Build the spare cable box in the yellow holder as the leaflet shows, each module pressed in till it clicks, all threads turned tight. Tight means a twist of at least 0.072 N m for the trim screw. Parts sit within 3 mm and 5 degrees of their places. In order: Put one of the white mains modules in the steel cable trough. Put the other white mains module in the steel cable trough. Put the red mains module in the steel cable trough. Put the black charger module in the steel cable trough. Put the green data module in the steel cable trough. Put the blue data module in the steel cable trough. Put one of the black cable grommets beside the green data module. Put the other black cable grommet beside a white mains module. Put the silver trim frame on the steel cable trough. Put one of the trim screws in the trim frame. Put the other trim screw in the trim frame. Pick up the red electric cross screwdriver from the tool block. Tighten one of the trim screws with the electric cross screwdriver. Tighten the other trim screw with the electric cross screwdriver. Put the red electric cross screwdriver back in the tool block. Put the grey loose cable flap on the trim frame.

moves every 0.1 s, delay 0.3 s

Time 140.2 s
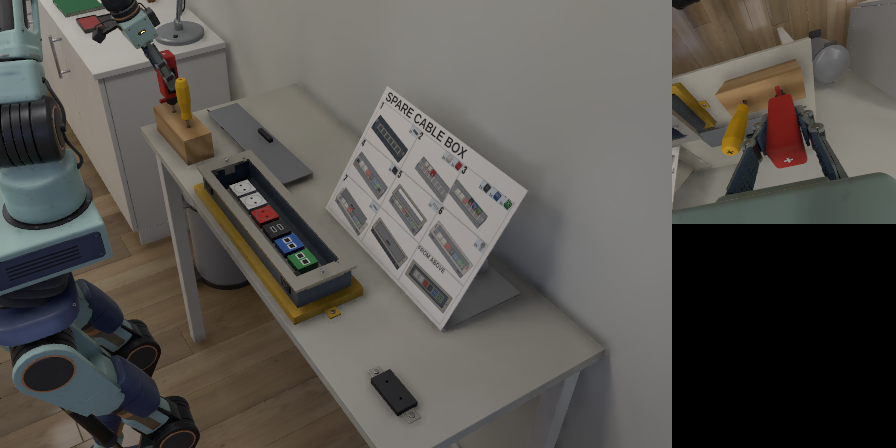C540 R396703632530594517448501585041e364585550

Re526500500
R500499501e526501499
Re526502499
Re527503499
Re527505499
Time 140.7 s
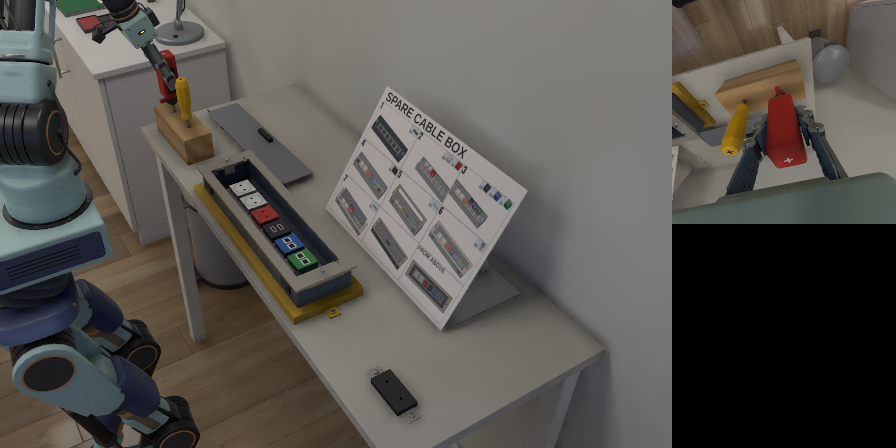C540 R396703632530594517447501585041e377584549

Re528506499
Re529508499
Re530510500
Re531512500
R499500501e532515501
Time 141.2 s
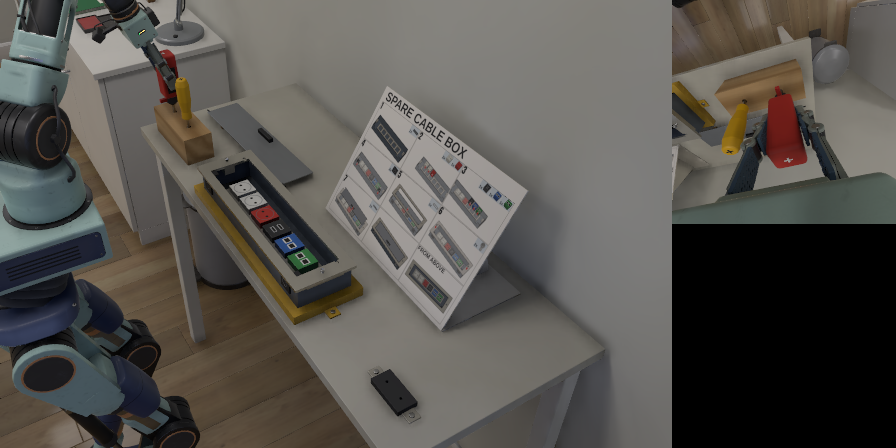C540 R396703632530594517447501585041e391587549

R499497501e530515500
R500486501e518505494
R500473500e505493488
R499459500e497485484
R499451498e494482483
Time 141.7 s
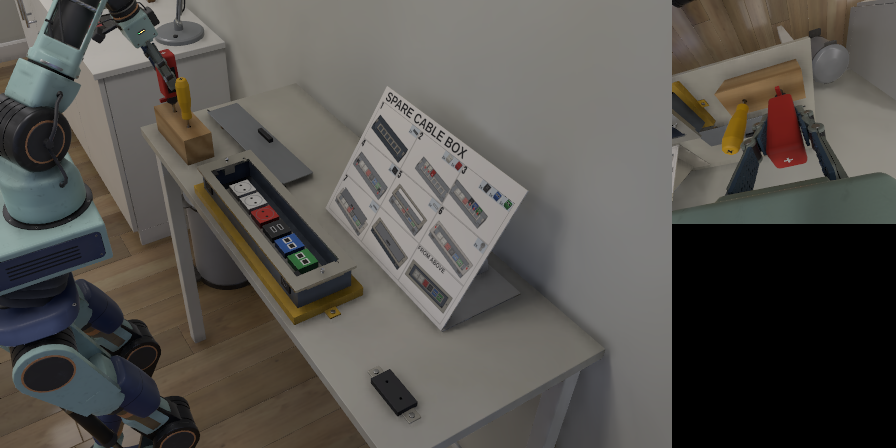C540 R396703632530594517447501585041e407594550

R501450493e495480479
R503456486e495479475
R506466475e495478468
R508476464e493476461
R510487455e490475456
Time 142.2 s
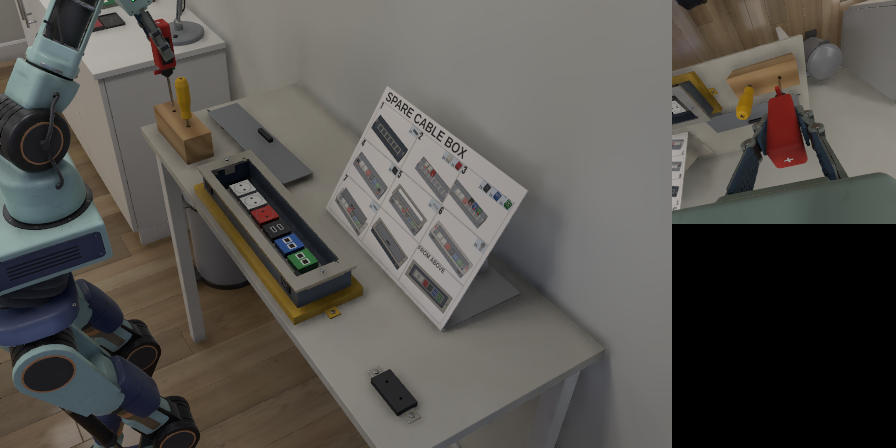C540 R396682631529594518447500585041e407586541

R512494451e486476453
R516499451e481479454
R521500454e476482457
R524500462
R524500469
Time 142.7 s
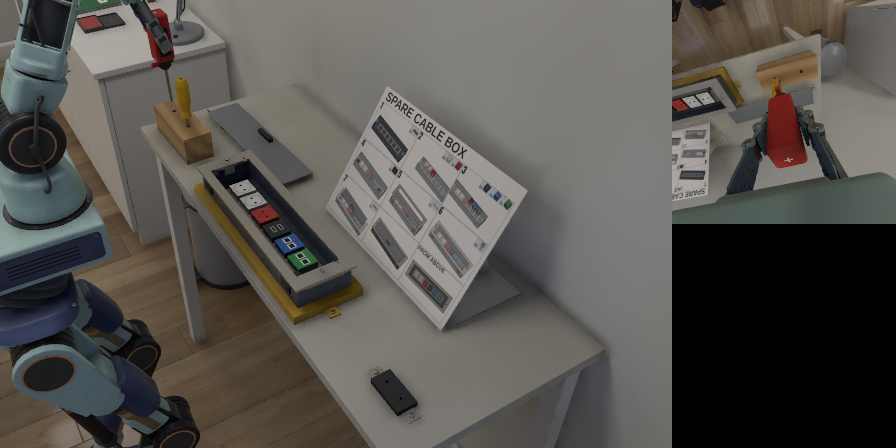C540 R400670612529594519447499585041e402573519

R526500472e479493479
R530500474499500499500e496498480
R535500474e512502479
R539502474499501500500
R541504474
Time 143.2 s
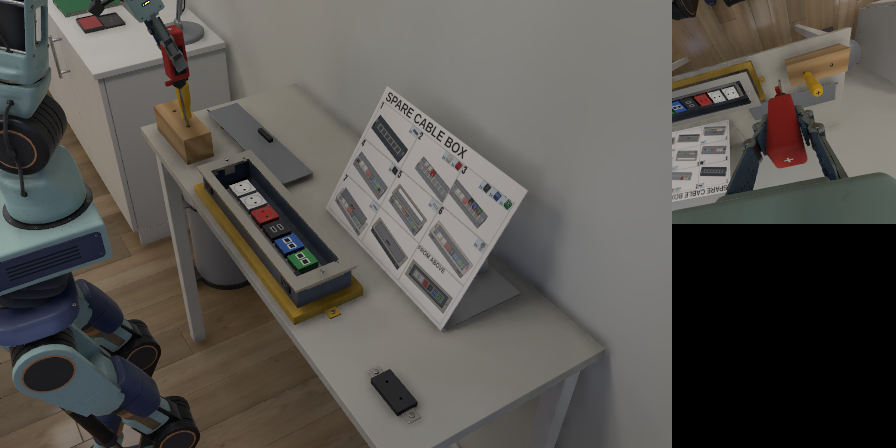C540 R413670592529594519447499585041e389566500

R535511478
R526516484
R514518491
R504516497
R500510500
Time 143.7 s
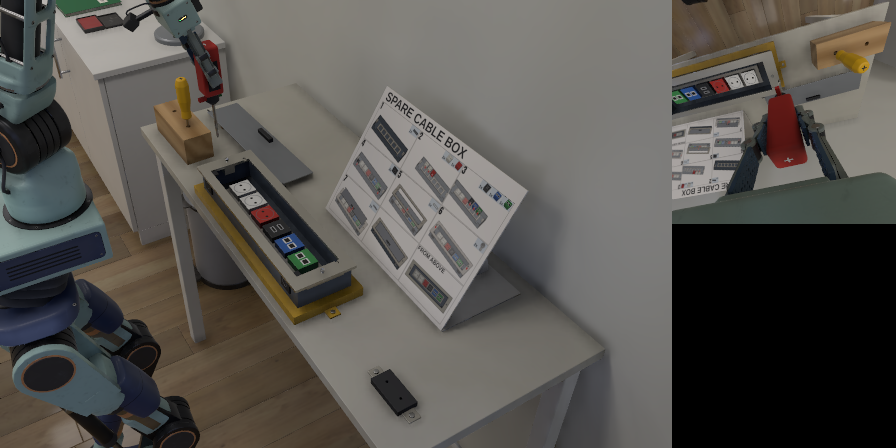C540 R433673579529594518447500585041e398568489

hold
R500499500
hold
hold
hold
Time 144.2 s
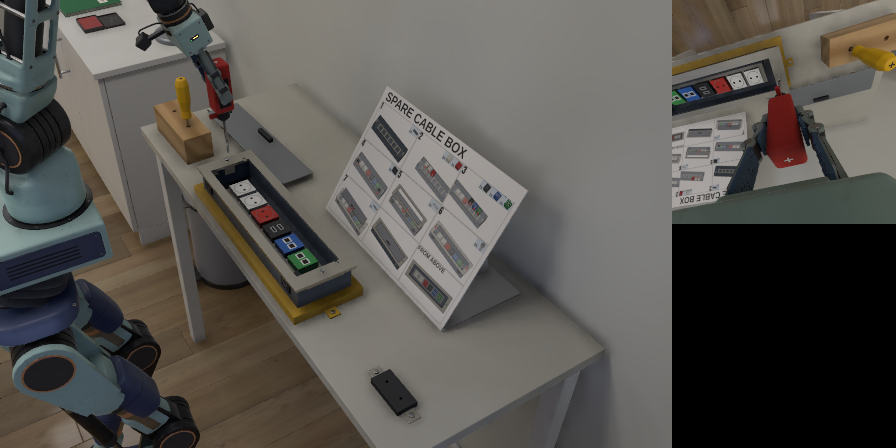C540 R437680577530594518447501585041e399568492

R500499500500499500500
hold
hold
R497502500500500501500
R495505500
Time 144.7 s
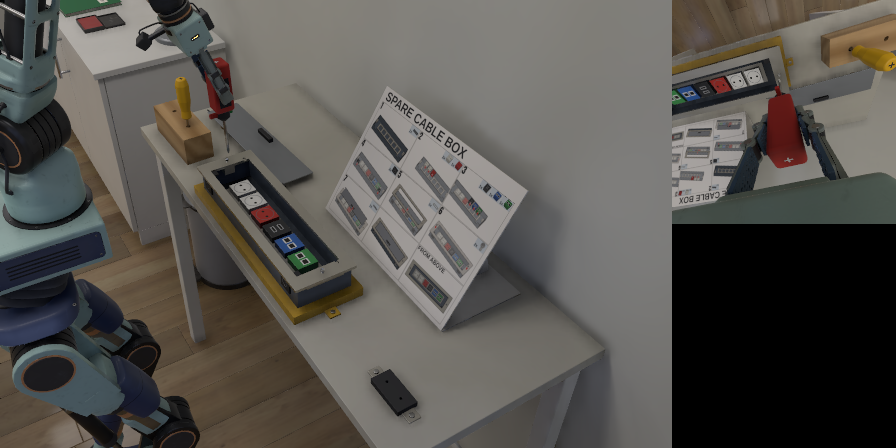C540 R437680577529594518447500585041e399568491

R496505500
R499503500
R500504500
R500506500500500501500
R499507501
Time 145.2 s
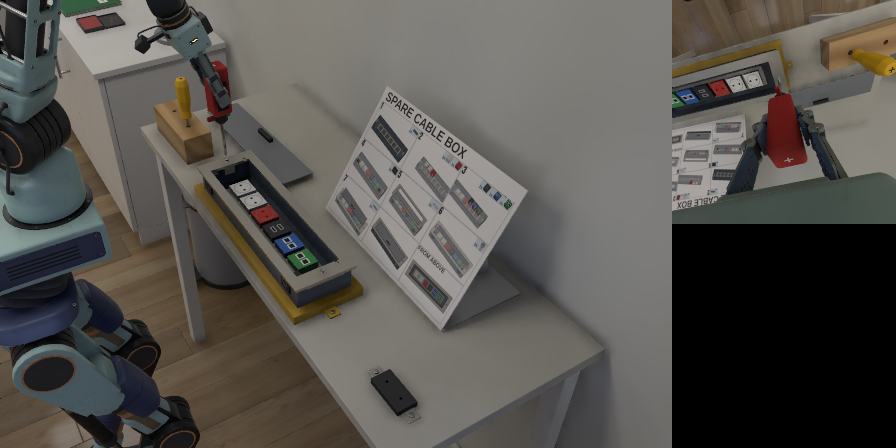C540 R435682577528594518447500585041e399568492

R499508500
R499506500
hold
hold
hold
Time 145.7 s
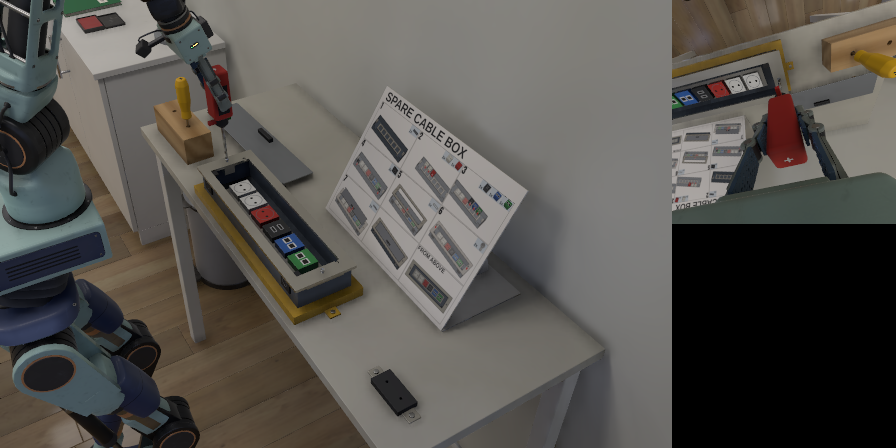C540 R436684577529594517447501585041e401568494

R499507500
hold
hold
hold
hold
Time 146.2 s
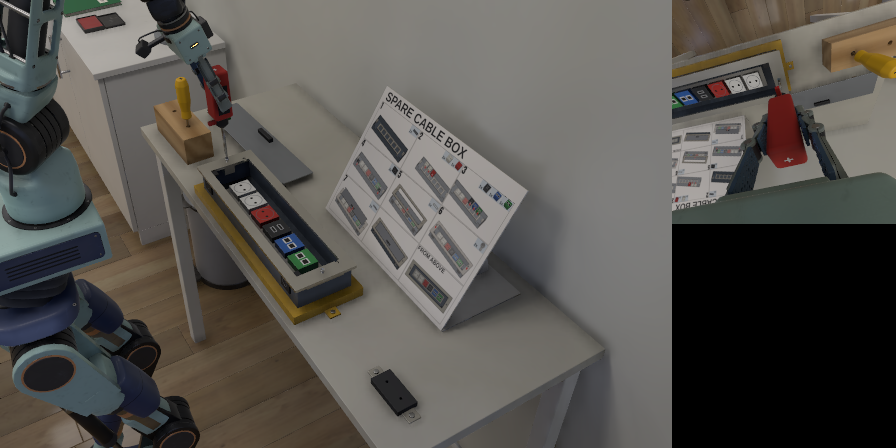C540 R436684577529594517447501585041e401568494

hold
hold
hold
R500506499
hold
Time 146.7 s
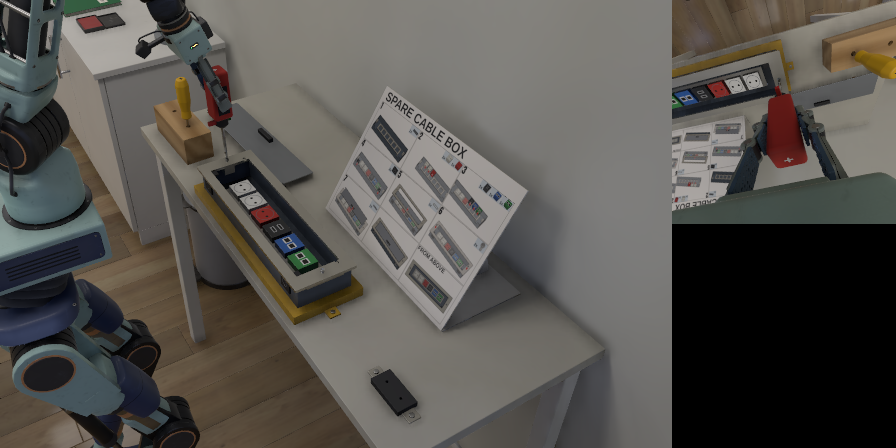C540 R436685577529594517446501584041e401569494

R500506500
hold
R500506500
hold
hold
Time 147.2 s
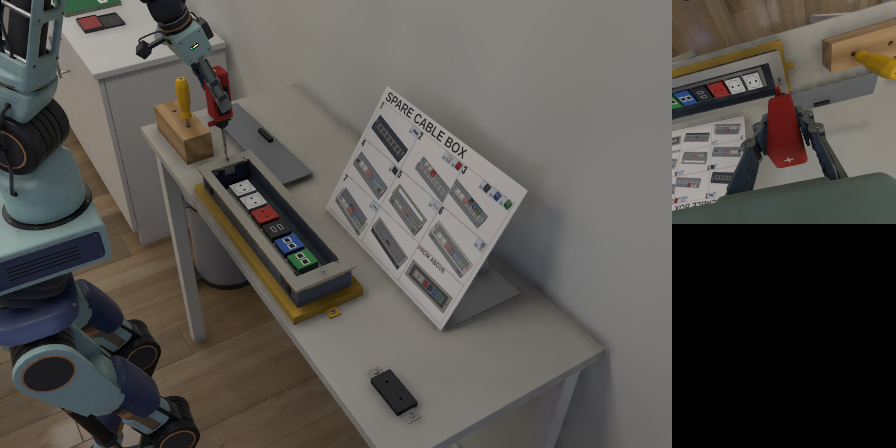C540 R436685577529594517446501584041e401569494

R499506500
hold
hold
R500506499
hold
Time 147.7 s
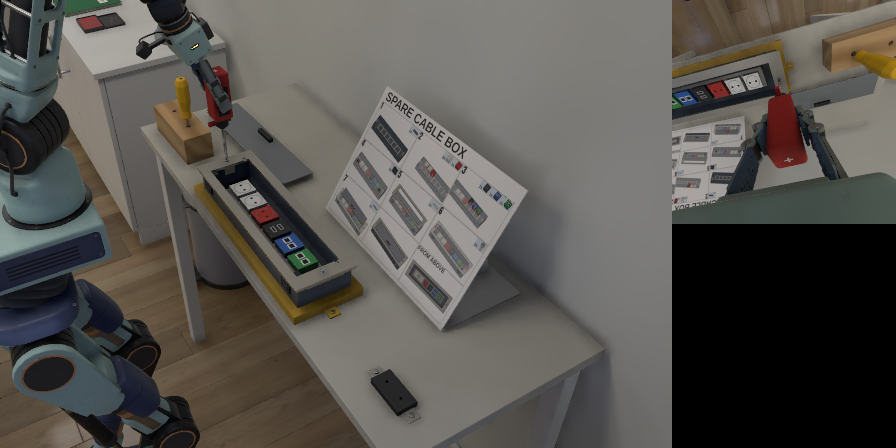C540 R436685577529594517447501584041e401569494

hold
R499506500
hold
hold
hold
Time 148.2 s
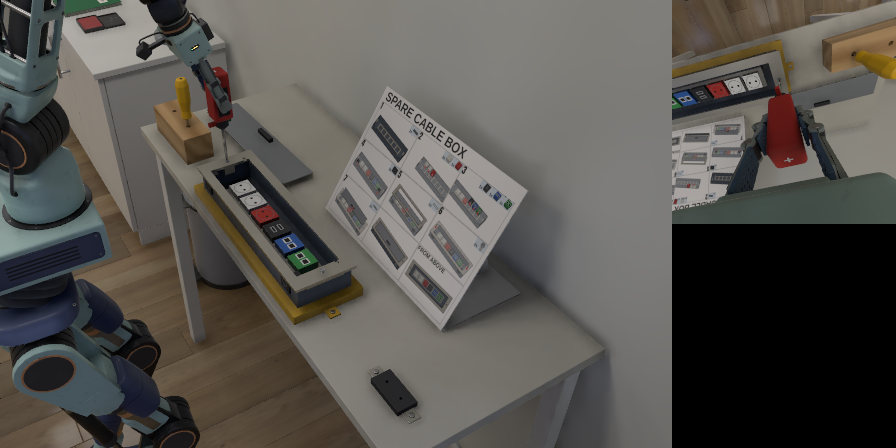C540 R436685577529594518446501584041e401569494

R500506500
hold
hold
hold
hold
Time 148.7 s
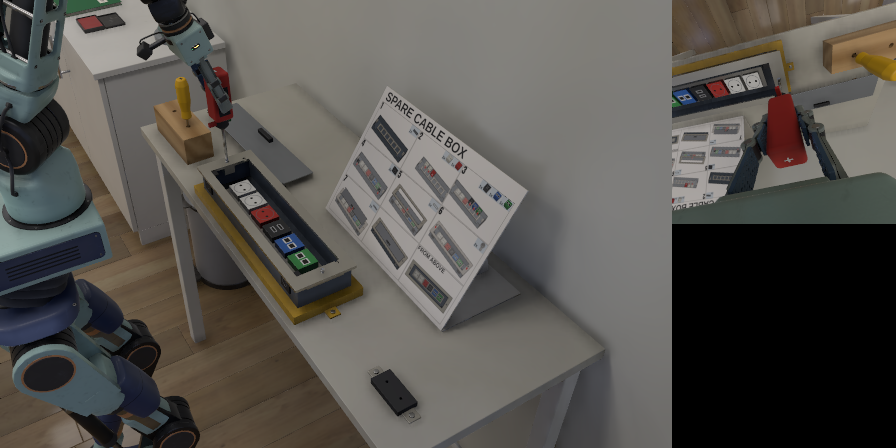C540 R436685577528594517445501583041e402569494

hold
R499506499
hold
hold
hold
hold
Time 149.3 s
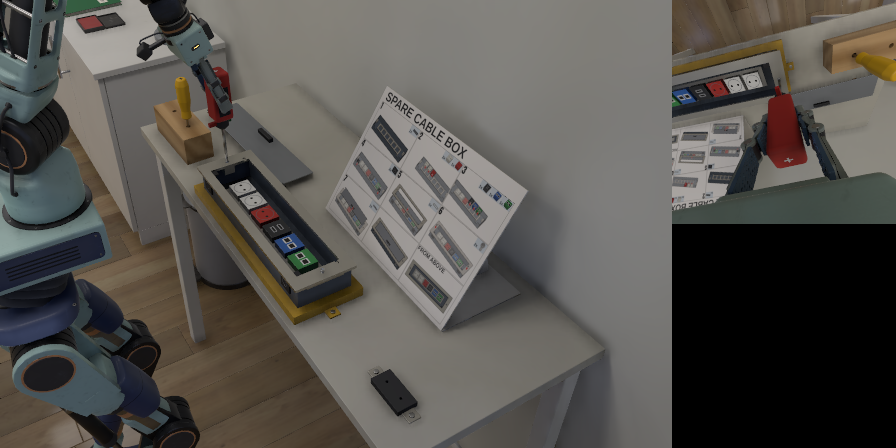C540 R436685577529594518445501583041e402569494

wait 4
R499501499501501501500
R499497499501500501500
R499496499500497501500
R499495500500495501500e509503492
R500493500500495501500e509503490
R501494500500495500500e504502492
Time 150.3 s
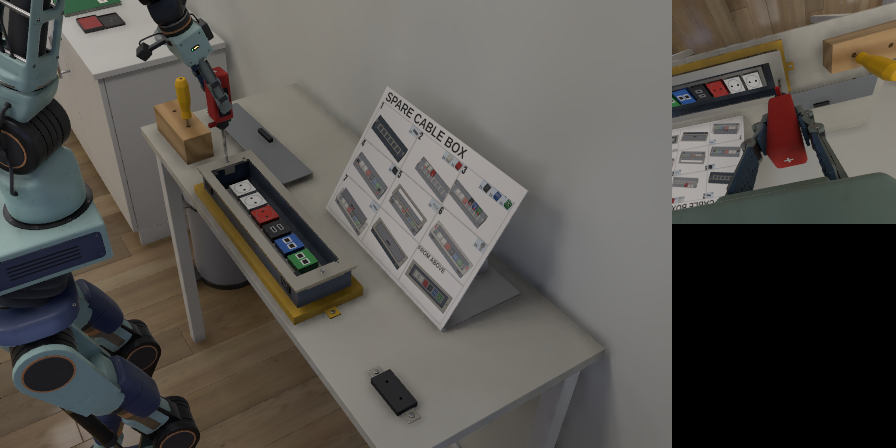C540 R436685577529594518445501583041e400568494

R500496500e501501496
Re500500499
hold
hold
hold
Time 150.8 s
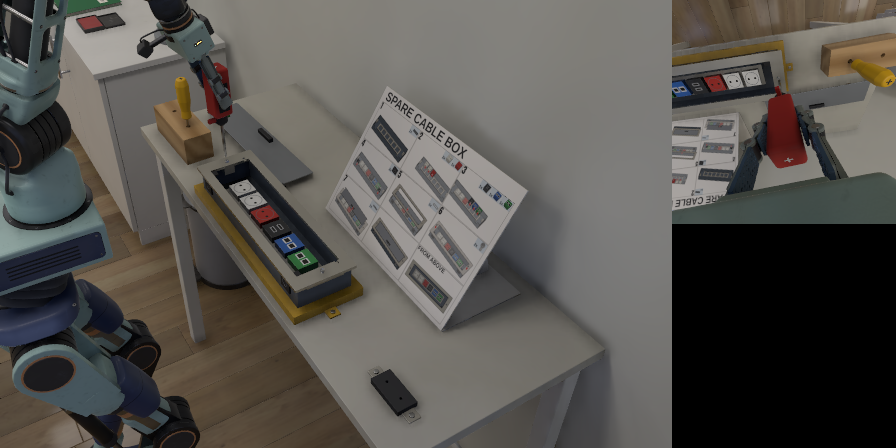C540 R436683577526594520438500579041e403569490

hold
R500495499
R500490498
R504485493
R509483485500501500500
R517486472500502501500
R523490461
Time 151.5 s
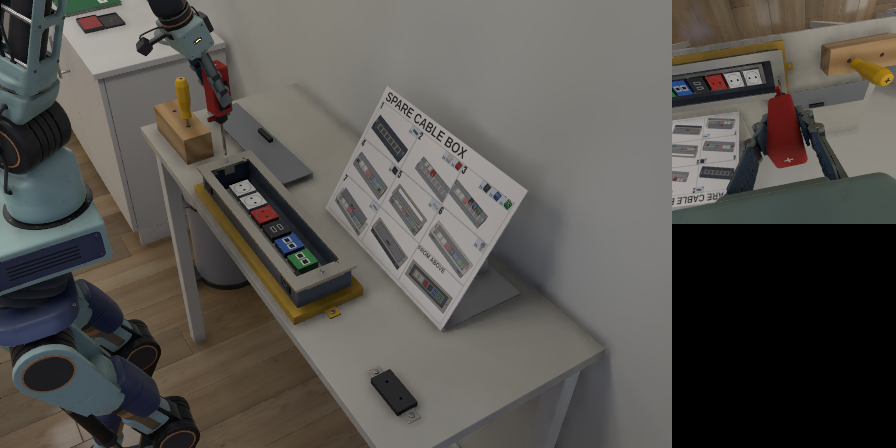C540 R436681576526594521438500579041e402569488

R527494455500502500500
R527496454499503500500
R527498455499503500500
R527499455499503499500
R528500453499503499500
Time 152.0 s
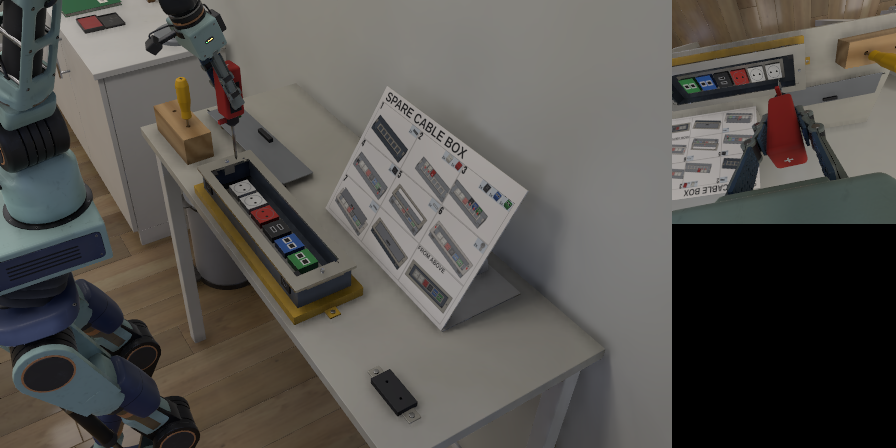C540 R446674560526594521440499580041e404573469

R527499454499503500500
R527499456500503500500
R528499454500503500500e494518471
R528499453499503500500e494517474
R528499454499503499500e493516478
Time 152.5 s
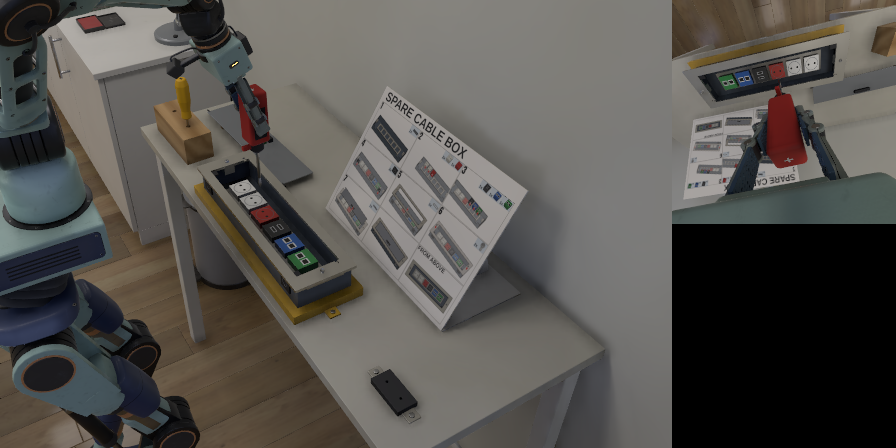C540 R461674535527594519444500583041e402582448

R527499454499503499500e493515480
R527499455499503500500
R528501454500503500500
R526503457500503499500
R523506461e500514487
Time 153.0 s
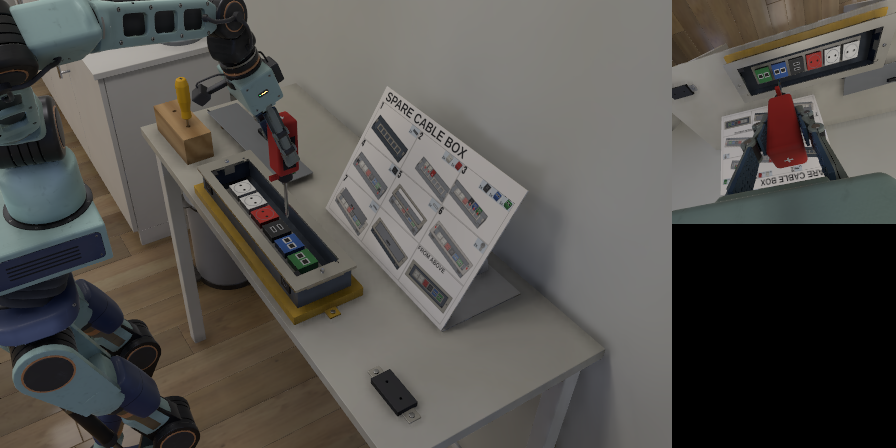C540 R476674510528594517449500586041e398591434

R518510469e503514490
R510513484500501500500e503508495
R504513494e503504498
R500508500e502501500
Re501500500
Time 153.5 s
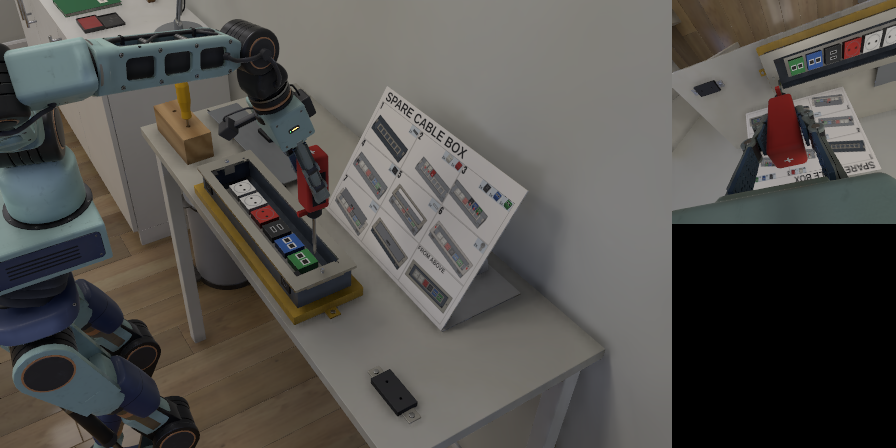C540 R489677488529594516452500588041e398599426

hold
hold
hold
hold
R500499500
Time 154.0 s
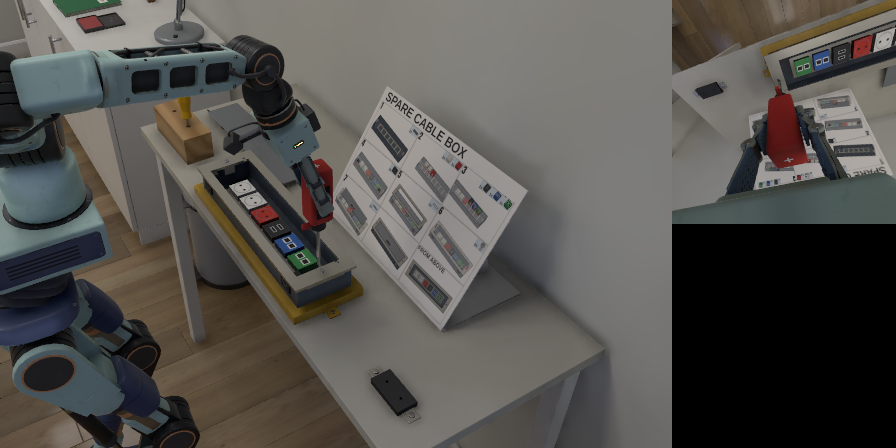C540 R490681487529594516453500588041e399601425

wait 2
R502500500499500500500
R503501501
R502501501
R501502501
R500504500
R500506500
R499508500
